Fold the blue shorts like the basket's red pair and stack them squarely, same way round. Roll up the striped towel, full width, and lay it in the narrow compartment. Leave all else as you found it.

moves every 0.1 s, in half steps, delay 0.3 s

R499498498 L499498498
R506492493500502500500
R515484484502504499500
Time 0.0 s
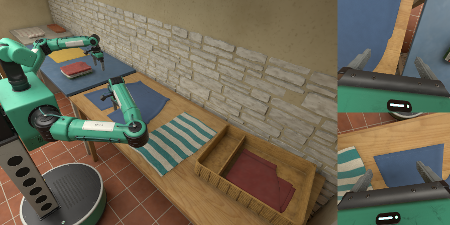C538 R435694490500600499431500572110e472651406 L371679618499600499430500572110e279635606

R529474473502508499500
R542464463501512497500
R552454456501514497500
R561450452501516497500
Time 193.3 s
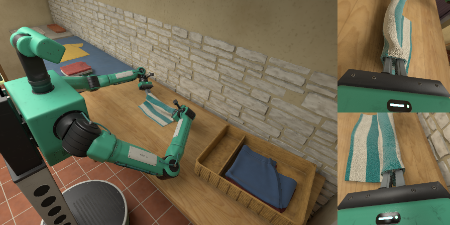C538 R519711520466555576564454562009e506690390 L476711561539559429433465435008e375674550

hold
R499496498499500498500
hold
R500498500 L496500502
R500502504 L498504505
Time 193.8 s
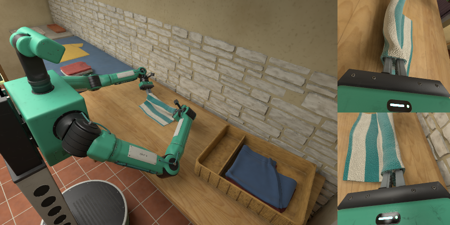C538 R520711521467555577564453561009e506689392 L477711562539559429432466435008e378673549

R502508510499502498500 L501508511
R503512512 L501510513503500501500
R501512513499502498500 L501514511504502503500
R501514511498502496500 L500514509
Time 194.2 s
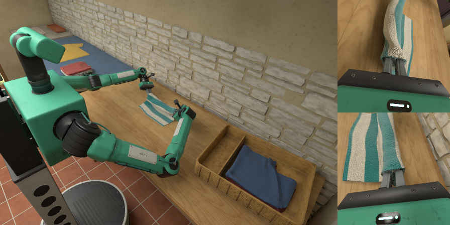C538 R520712522467555576563453562009e506689393 L477712562539559429432466435008e378673549

R502516508 L500516504503502501500
R500516504 L499518503
R499514503499500498500 L498514501503502501500
R498510501498502496500 L498510501
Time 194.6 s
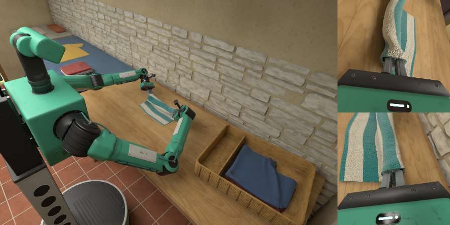C538 R520715525468557576564454561009e505689396 L478715565537560429433465435008e383670548

R497504499
R497502499499500498500 L496502497
hold
hold
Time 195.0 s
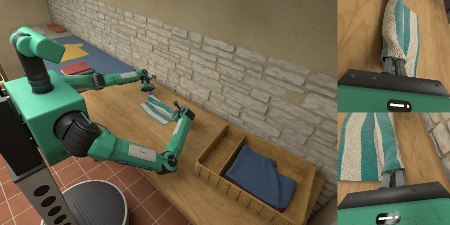C538 R521718526469558576564453561009e504690397 L478719566536561430433465435008e386669547

R499498498500500500511
hold
hold
R497498499
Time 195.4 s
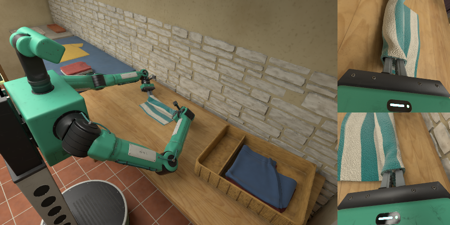C538 R521719526470558576564453561009e504690397 L478719566536561430432465435008e386669547

hold
R501498497
R504496494
R506492489
R508492485500500500504
R512492483
